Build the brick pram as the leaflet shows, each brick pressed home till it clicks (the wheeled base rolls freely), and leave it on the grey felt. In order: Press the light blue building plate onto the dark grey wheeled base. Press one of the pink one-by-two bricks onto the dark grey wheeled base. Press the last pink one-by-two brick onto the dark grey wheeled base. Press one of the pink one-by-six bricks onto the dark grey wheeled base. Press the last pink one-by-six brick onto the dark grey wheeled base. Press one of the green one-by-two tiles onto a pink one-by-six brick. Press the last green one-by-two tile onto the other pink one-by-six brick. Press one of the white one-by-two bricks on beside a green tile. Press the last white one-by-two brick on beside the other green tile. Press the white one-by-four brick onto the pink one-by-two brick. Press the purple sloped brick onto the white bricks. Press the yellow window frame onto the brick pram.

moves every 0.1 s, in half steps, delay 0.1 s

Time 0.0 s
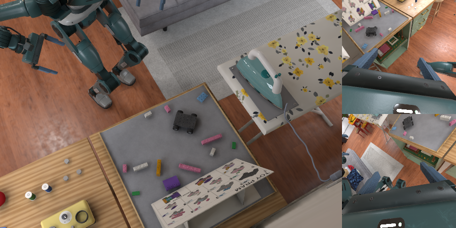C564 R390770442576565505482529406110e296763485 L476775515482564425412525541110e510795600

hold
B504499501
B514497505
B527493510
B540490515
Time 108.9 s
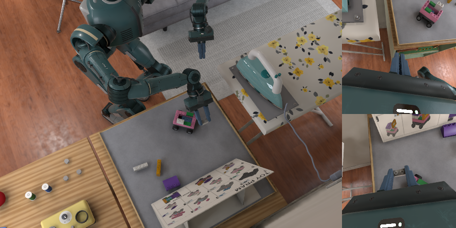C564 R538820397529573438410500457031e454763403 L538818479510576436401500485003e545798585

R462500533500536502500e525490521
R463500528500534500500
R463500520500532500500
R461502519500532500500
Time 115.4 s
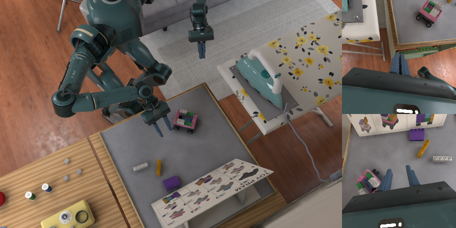C564 R496820382542575449423500436038e401769391 L538818479510576435401500485003e545798585

R472506463500462500500
R472506463500462500500
R472506463500462500500
R472506465500462502500
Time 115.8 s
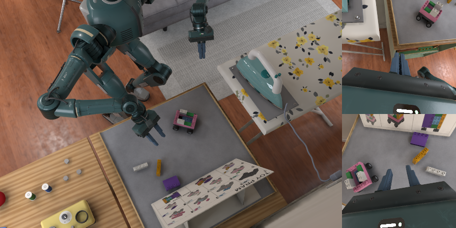C564 R490821374554575463444500417038e385779394 L538818479510576435401500485003e545798585

R470506465500462502500
R470508465500462500500
R470508464500462500500
R470506465498462500500
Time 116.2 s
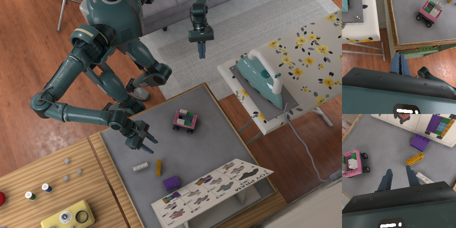C564 R483823367562576480469500405038e377785397 L538818479510576435401500485003e545798585

R469508468498462502500
R468510466500460502500
R471510467500460502500
R471512471500462502500
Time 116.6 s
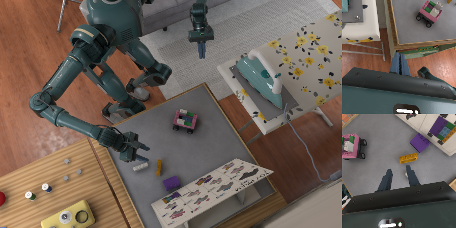C564 R477824359565576498497500400038e376785398 L538818479510576435401500485003e545798585

R475516477500462500500
R479522480500462500500
R485528489498468500500
R493530497500474500500
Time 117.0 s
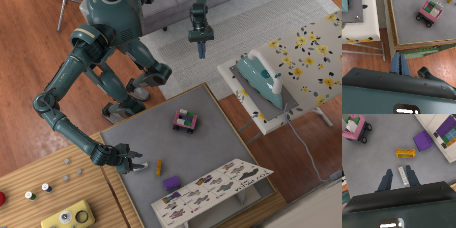C564 R471828354563576516525500403038e381782395 L538818479510576435401500485003e545798585

R498520500500484500500
R500506500
hold
hold
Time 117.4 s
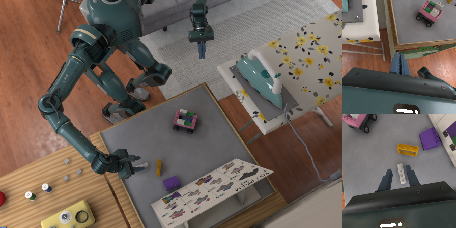C564 R470832353560576524537500407038e385781394 L538818479510576435401500485003e545798585

hold
R502518498500498502500
R503536497500496502500
R503542497
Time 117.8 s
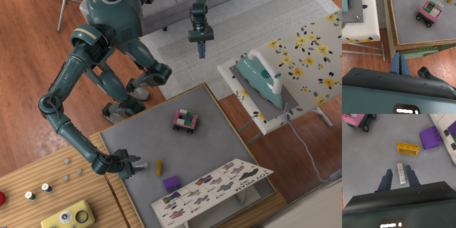C564 R471834353559577525538500407038e386781393 L538818479510576435401500485003e545798585

R502536500
R498522500
hold
hold
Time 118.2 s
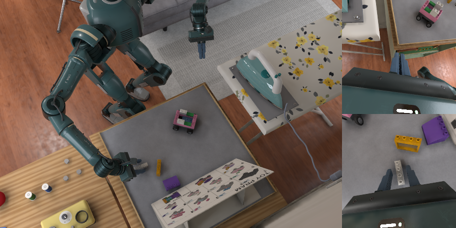C564 R471840353559577525539500408038e388782393 L538818479510576435401500485003e545798585

R500500498500500500462
hold
hold
R500500502
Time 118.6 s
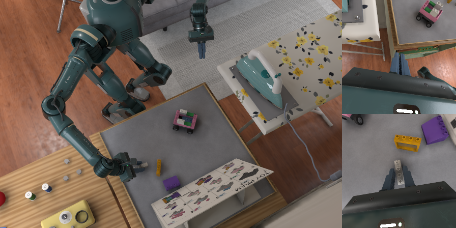C564 R471840353559577525539500408018e388782393 L538818479510576435401500485003e545798585

hold
hold
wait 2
R500470500 L492500461498502500500
R502440502498498500500 L483500422494504499500
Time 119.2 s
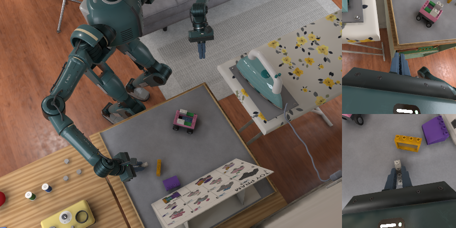C564 R471840353559577525539500408015e388782393 L538818479510576435401500485003e545798585

R510426510498494500500 L478500398492506500500
R520428526500488500500 L478500396492506500500e507504407
R535440548502480500500 L477498394492506500500
R545456566502472500500 L475498395491506498500
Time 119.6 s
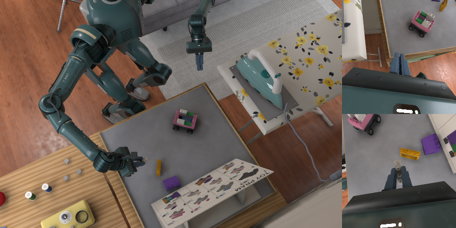C564 R473826356558577527543499410015e387780393 L534818459507573432401499488003e547800566

R551472577500466500500 L475500393489508498500
R554486580500464500500 L477500392490508500500
R554494580502464500500 L477500394492506500500
R554496579502464500500 L478500396491506498500
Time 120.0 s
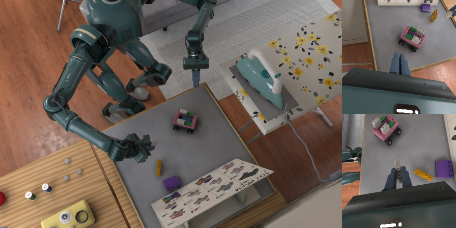C564 R483819371550577540562500422015e394777391 L529818437504568427400499494003e544801546

R554494579500464500500e556480492 L476504399489506498500
R554494579500464500500e560476495 L480508406492506500500
R554494579500466498500 L485520432494504499500
R553494577502466500500 L492530461
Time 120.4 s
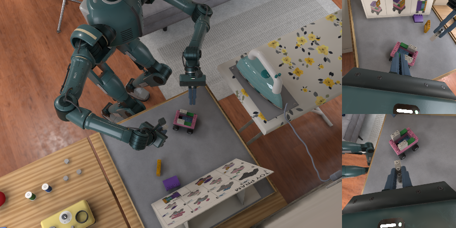C564 R495818388537577552581500441015e406773390 L524819415501564423400500498003e537801529

R551494577502464500500 L497522484
R548498572500466500500 L499508494498500500500
R536506556500472498500
R524512536500478498500
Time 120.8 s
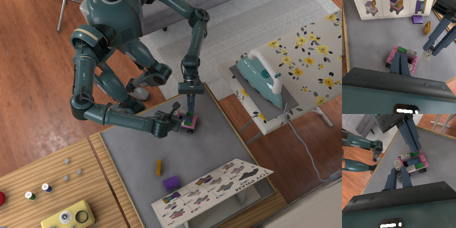C564 R506817405523577560593500464015e421771390 L523823410501562422400500499003e535803525

R510510516
hold
R500500500500500500500
hold
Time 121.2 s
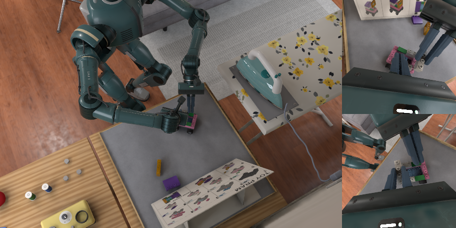C564 R509819410517577562596499474015e426771391 L523823410501562421400500499003e535803525

L502502502
L508514500500502500500
L512526499
L510528500
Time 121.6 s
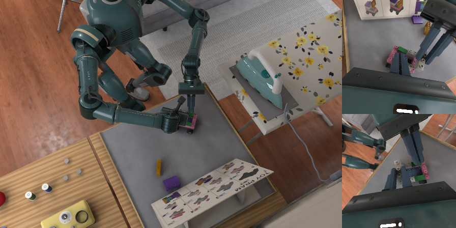C564 R509819410517577562597500474015e427771391 L524824410500562421400500500003e535803525

L502520500
L500514500
L500512500
hold
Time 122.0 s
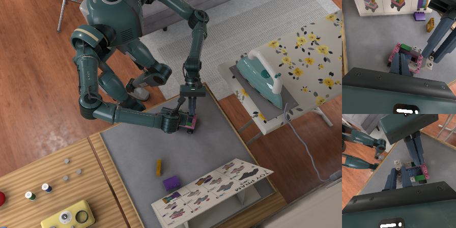C564 R509819409517577562597500474015e427771391 L525829410500562421400500500003e534806526

L500508500500500500500
hold
hold
hold
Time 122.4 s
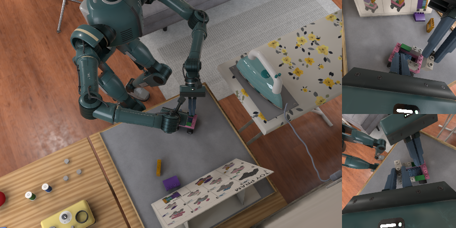C564 R509819410517577562597500474015e427771391 L525829409500561421400500500003e534806526

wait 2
R498508500502500500500
R496518501504500499500
R498524500
R500524500
R502520500
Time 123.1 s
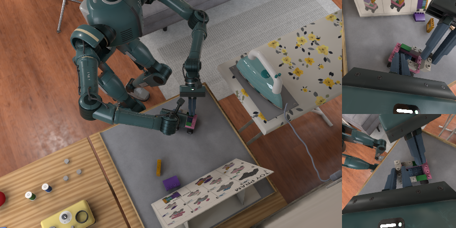C564 R509822410517576563597500474015e426773390 L525829409500561421400500500003e534806526

R502514500
R502508500e504494501
hold
hold
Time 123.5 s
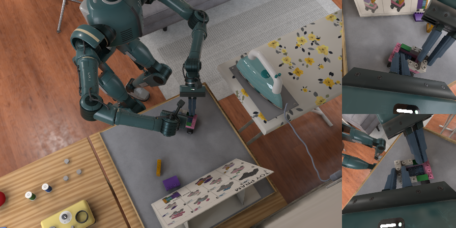C564 R509825410517576563597500474015e427774390 L525829409500561421400500500003e534806526

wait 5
R502502498
hold
R502504500
R500508500
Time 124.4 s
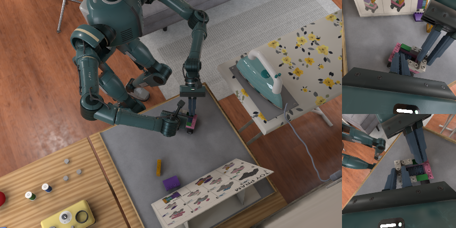C564 R509826409517576563597500474015e427773390 L525829409500561421400500500003e534806526

R500512500
R500514500498500500500
R500522500
R500526498
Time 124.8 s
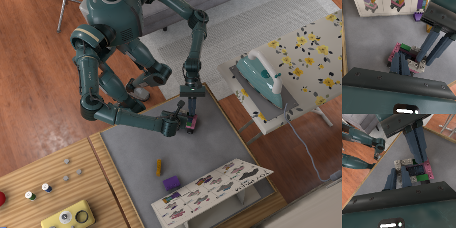C564 R509826410518576562597499474015e427774390 L525829410500561421400500500003e534806526

R498532500
hold
hold
R498514500 L502506500
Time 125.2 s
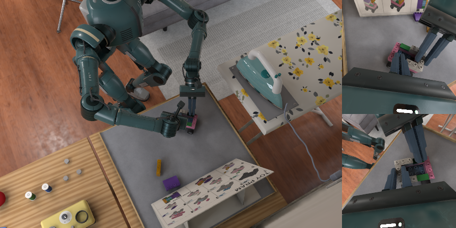C564 R509828409518576563597498474015e427774390 L525829410500561421400500500003e534806526

R498504500499500504510
R498502500 L502504500
L500502500
R500498500
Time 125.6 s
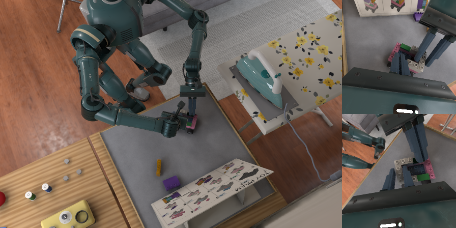C564 R509828410517576563597500474025e427774390 L525829410500561421400500500003e534806526

hold
hold
hold
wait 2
R500468498 L501468506
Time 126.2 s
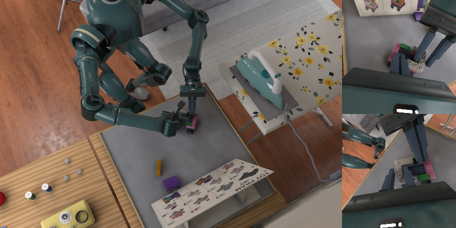C564 R509827410517576562597500474025e427774390 L525829410500561421400500500003e534806526

R501440496500504500540 L503440516502500500500
R501440484498516500540 L507438543504498499500
R502464469499530504540 L513462569506496501500
R502486461501536504540 L518482584506494501500
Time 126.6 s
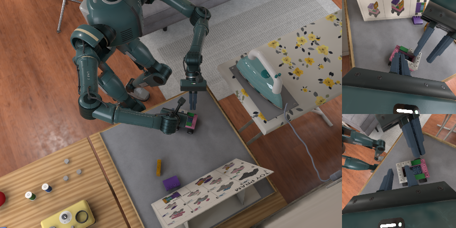C564 R509818408520577561595500469037e425771391 L526820414501563422400500499003e537801529

R501498459501538504540 L519496590506494501500
R499506459499538504500e471494498 L520502592508494500500
R499506459499536504500 L520504592508494500500
R499506457499536504500 L518502592508494500500
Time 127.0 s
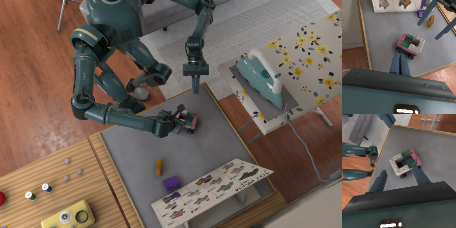C564 R509817399533578554583503444073e419770390 L529817433504566425400500495003e544801544

R501506457499538504500 L518502592508494500500
R499506459499538504500 L518502592508494500500e511488581
R499506459499536504500 L518504592509494502500
R499506457499536504500 L518502592509496502500
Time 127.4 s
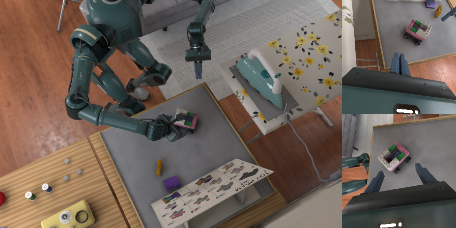C564 R509818390544579542564505423086e414770390 L533818453507570429400500490003e547800561

R499508457499538504500 L518504592508496500500
R497508458499538504500 L519502590508494500500
R497506458498536502500 L515502581508494500500
R499506455499536504500e490492502 L509502549
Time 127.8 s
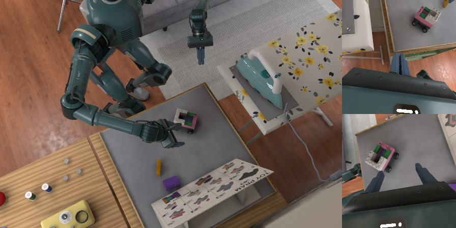C564 R509819381552581529540507409086e410770390 L537818472509574434401500486003e546798579

R499506455501538504500e494492501 L504502518
R499506457499538504500e490498502
R495508456499538504500e494504499
R495506456499536504500
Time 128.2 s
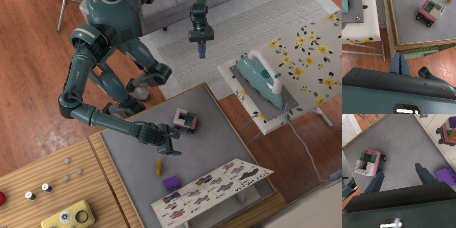C564 R509821372555582514513507401086e408769390 L538818479510576435401500485003e545797585

R497506458499536504500 L500500500
R497506458499536504500e502504500
R495504456499538504500
R493508457499538504500
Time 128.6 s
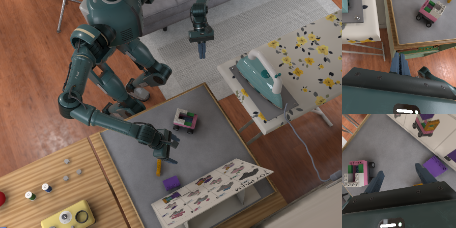C564 R508822362554584498486507401086e408769390 L538818479510576436401500485003e545797585

R495506458499536504500
R495506458499536504500e512502499
R493506457499538504500
R493508459499538504500
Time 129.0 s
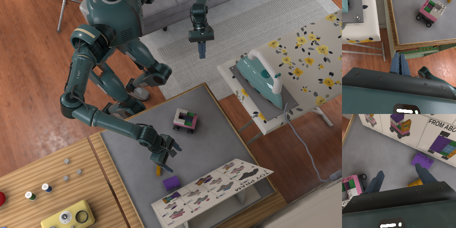C564 R506823353549586484459506409086e410769390 L538818479510576436401500485003e545797585

R493506459499538504500
R494508460499538504500
R494510460499536504500e526508498
R492512465499536504500
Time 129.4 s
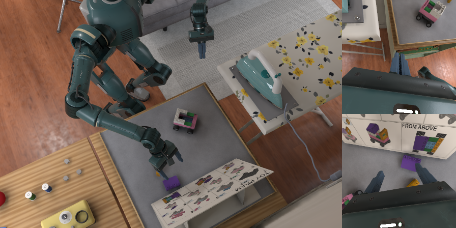C564 R505825344540587470435504424086e415768390 L538818479510576436401500485003e545797585

R491514467501538504500
R492516473499538504500
R493520479499536504500
R495522487499532504500
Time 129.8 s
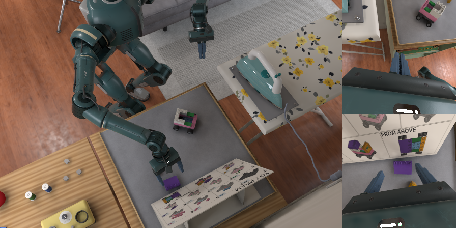C564 R503828337527588461416502445086e421769390 L538818479510576436401500485003e545797585

R496522493498526502500e519512502
R498516498e512514497
R500506500500504500500e500506500
hold
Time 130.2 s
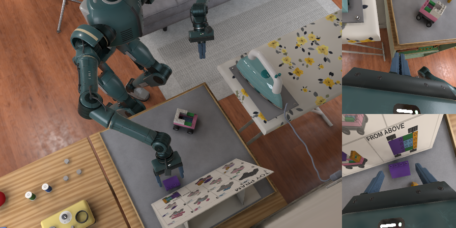C564 R502832335518588456408500461086e426771391 L538818479510576436401500485003e545797585

hold
hold
R502518500
R502538500
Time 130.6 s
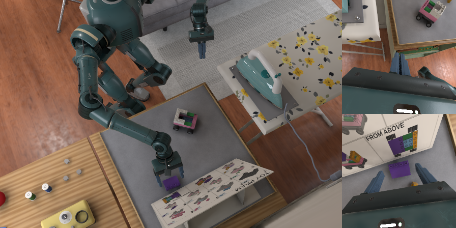C564 R503832335518588457408500462086e426771391 L538818479510576436401500485003e545797585

R502546500
R500540500
R500522500
R500508500
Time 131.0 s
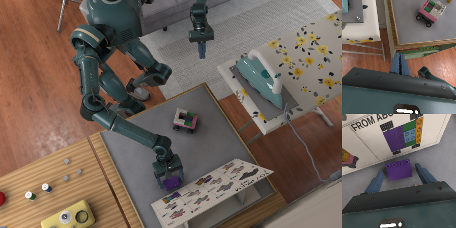C564 R503841335518588457408500462086e427774390 L538818479510576436401500485003e545797585

hold
R500500502502500500460
R500500500502500500460
R498500500500500500460
R500500500500500500460
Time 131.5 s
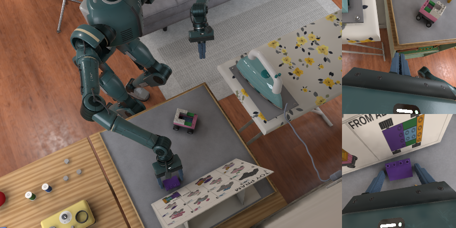C564 R503842335518589457408500462076e427775390 L538818479510576436401500485003e545797585

R500500500500500500460
R500500500500500500490
R500500500500500500490
R500500500500500500490
hold
